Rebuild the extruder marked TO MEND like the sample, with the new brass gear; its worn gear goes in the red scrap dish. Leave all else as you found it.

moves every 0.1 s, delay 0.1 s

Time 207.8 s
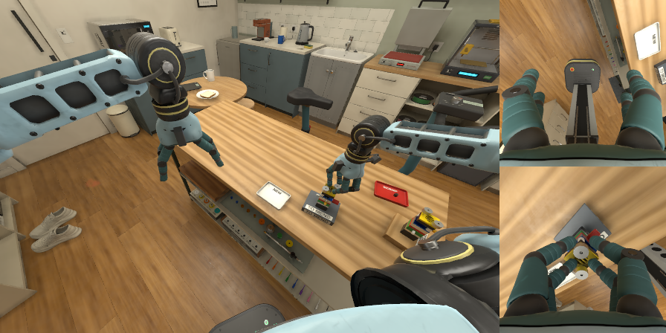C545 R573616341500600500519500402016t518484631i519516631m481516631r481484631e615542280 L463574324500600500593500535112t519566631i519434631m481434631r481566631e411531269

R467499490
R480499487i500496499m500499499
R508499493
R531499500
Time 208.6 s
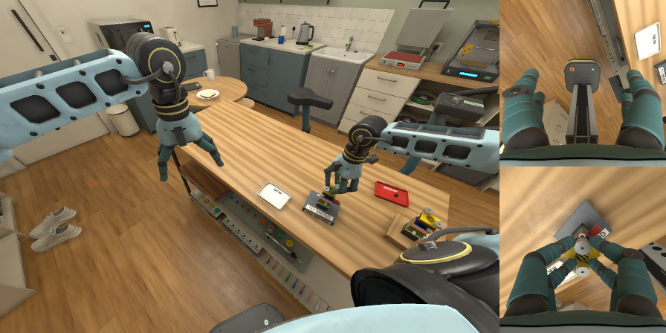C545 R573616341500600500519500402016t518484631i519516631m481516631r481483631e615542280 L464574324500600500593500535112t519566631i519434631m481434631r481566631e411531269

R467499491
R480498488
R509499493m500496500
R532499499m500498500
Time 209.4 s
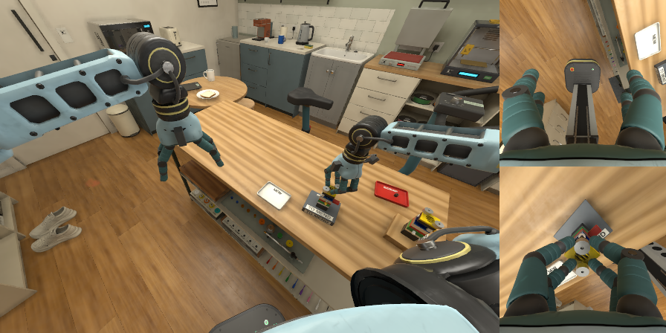C545 R573616341500600500519500402016t518484631i519516631m481516631r481483631e615541280 L464574324500600500593500535112t519566631i519434631m481434631r481566631e411531269

R467499491
R480498488m500499500
R509499492m500496499
R531499499
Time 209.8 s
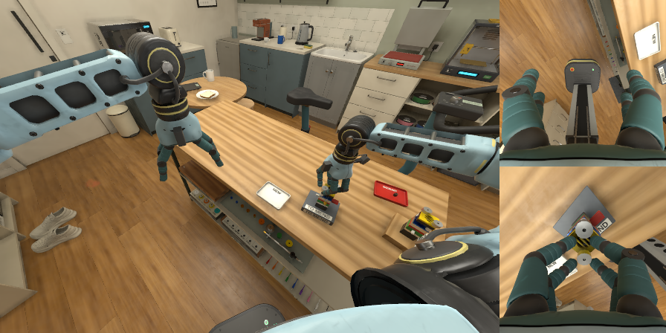C545 R565616338500600500519500402016t518484631i519516631m481517631r481484631e615544282 L463574324500600500593500536112t519566631i519434631m481434631r481566631e411531269

R532499507m500499500
R519499510
R491499505
R468499498
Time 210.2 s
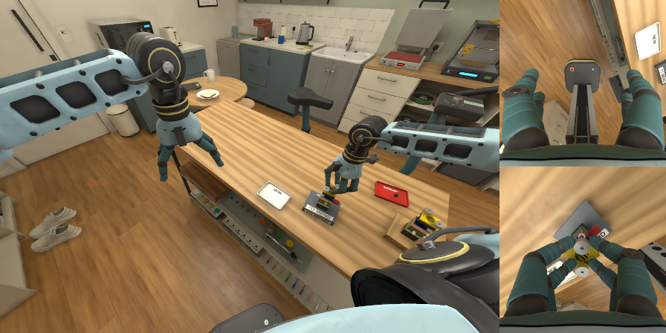C545 R573616341500600500519500402016t518484631i519516631m481516631r481483631e615541281 L464574324500600500593500535112t519566631i519434631m481434631r481566631e411531269

R467499490
R480499488
R509499493m500496498
R532499498m500499499
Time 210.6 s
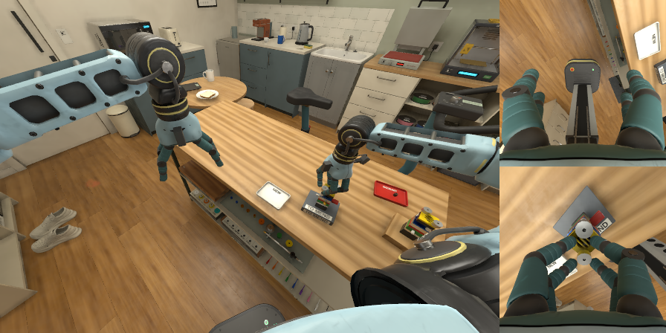C545 R565617338500600500519500402016t518484631i519517631m481517632r481484631e615544282 L463574324500600500593500536112t519566631i519434631m481434631r481566631e411531269

R533498501
R524499500
hold
hold
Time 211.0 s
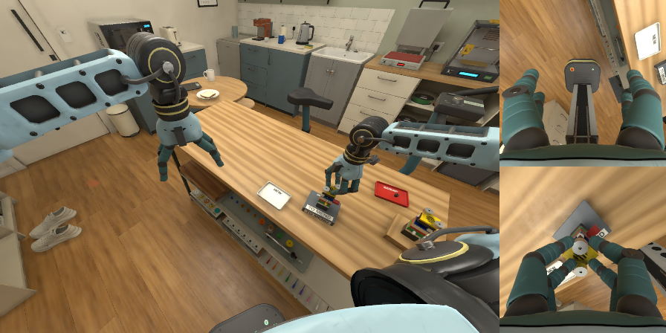C545 R574616339500600500519500402017t518483631i519516631m481516631r481483631e615537278 L464574324500600500593500535112t519566631i519434631m481434631r481566631e411530269

hold
hold
R499499499
hold
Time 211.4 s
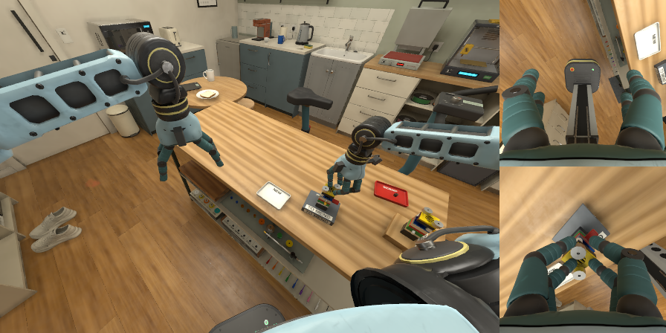C545 R575616339500600500519500402016t518484631i519516631m481516631r481484631e615537278 L463574324500600500593500536112t519566631i519434631m481434631r481566631e411531269

R499499502
R498499507
R487499507
R469499501
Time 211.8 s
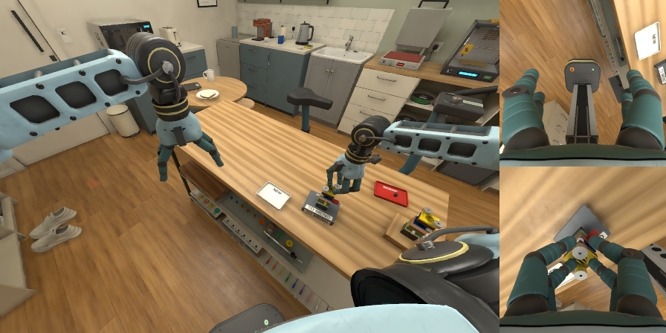C545 R574616341500600500519500402016t518484631i519516631m481516631r481484631e615540280 L463574324500600500593500535112t519566631i519434631m481434631r481566631e411531269

R464499494
R472499488
R494499490m500496499
R522499496
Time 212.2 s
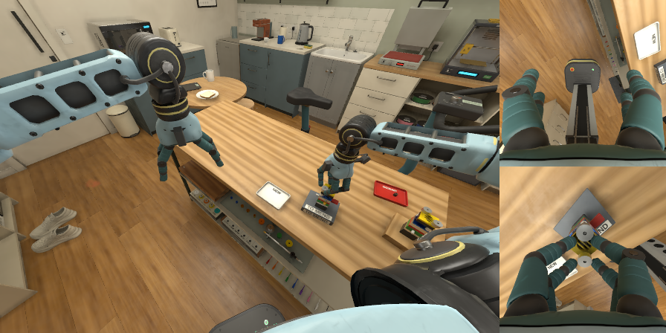C545 R565616339500600500519500402016t518484631i519517631m481518631r481484631e614545283 L463574324500600500593500535112t519566631i519434631m481434631r481566631e411531269

R535499500
R529498501
hold
hold
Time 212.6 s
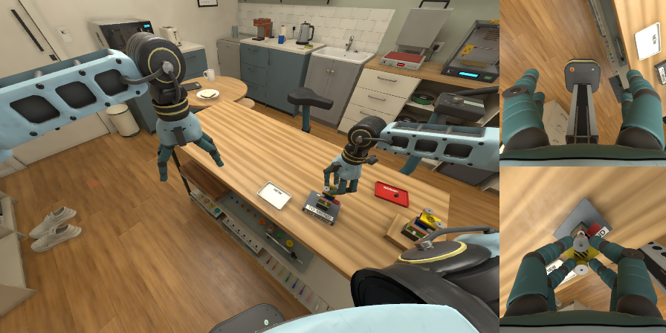C545 R574616339500600500519500402017t518482631i519516631m481516631r481483631e615537279 L464574324500600500593500535112t519566631i519434631m481434631r481566631e411530269

hold
hold
hold
hold
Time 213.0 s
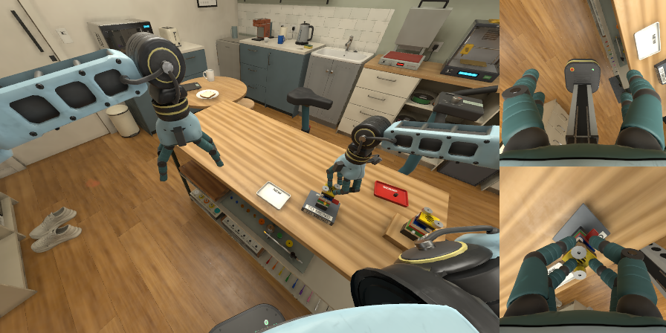C545 R574616339500600500519500402016t518484631i519516631m481516631r481484631e615536279 L463574324500600500593500535112t519566631i519434631m481434631r481566631e411531269

R500498501t500494500i500506500m500506500r500494500
R500496503t500483500i500517500m500517500r500483500
R501490503
R503482502m500511500
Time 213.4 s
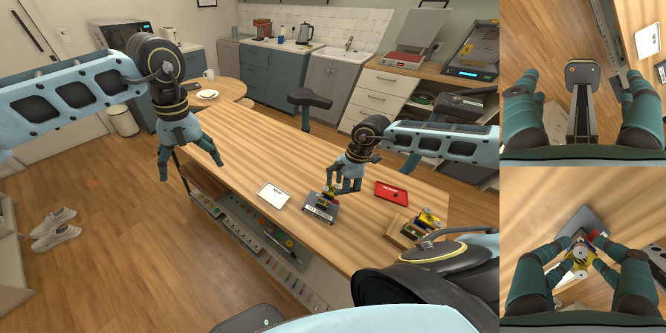C545 R574615340500600500519500402041t518471631i519528631m481528631r481472631e614537279 L463574324500600500593500535112t519566631i519434631m481434631r481566631e411531269

R507470501
R511460501
R513456501
R513457501
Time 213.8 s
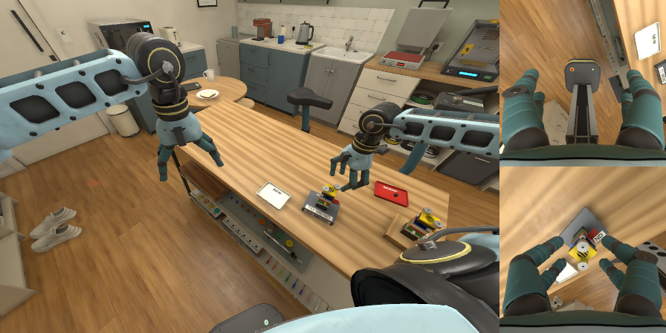C545 R577605341500600500519500402049t518467631i519533631m481533631r481467631e614532276 L463574324500600500593500535112t519566631i519434631m481434631r481566631e411531269

R510466500
R507476500
R504486499
hold
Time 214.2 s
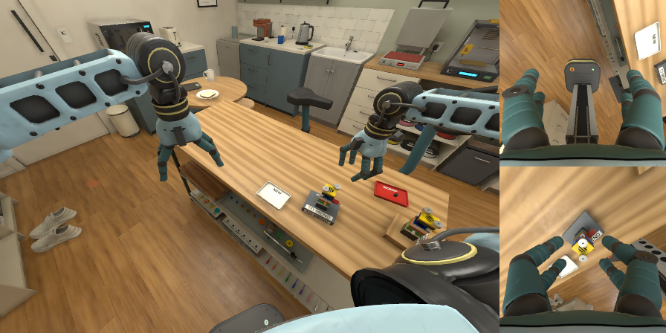C545 R580596342500600500519500402050t518467631i519533631m481533631r481467631e614530273 L463574324500600500593500536112t519566631i519434631m481434631r481566631e411531269

hold
hold
hold
hold
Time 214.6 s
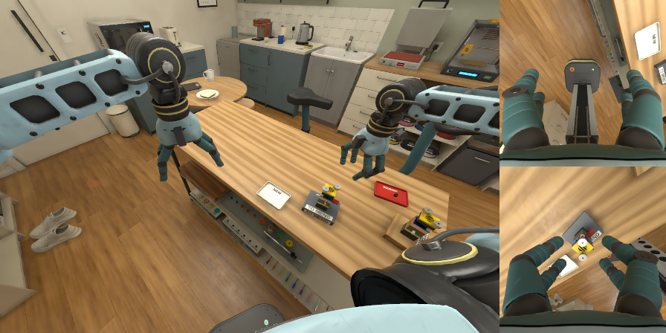C545 R580595342500600500519500402050t518467631i519533631m481533631r481467631e614529273 L463574324500600500593500535112t519566631i519434631m481434631r481566631e411531269

hold
hold
hold
hold
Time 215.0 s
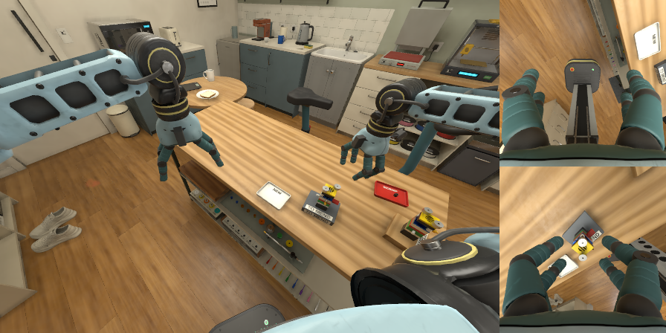C545 R580595342500600500519500402050t518467631i519533631m481533631r481467631e614529273 L463574324500600500593500535112t519566631i519434631m481434631r481566631e411531269

hold
hold
hold
hold
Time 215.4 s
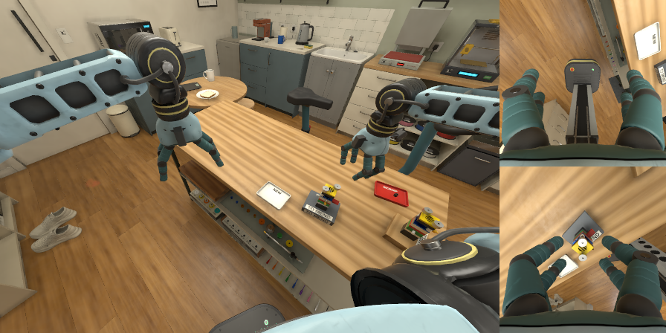C545 R580595342500600500519500402050t518467631i519533631m481533631r481467631e614529273 L463574324500600500593500535112t519566631i519434631m481434631r481566631e411531269

done
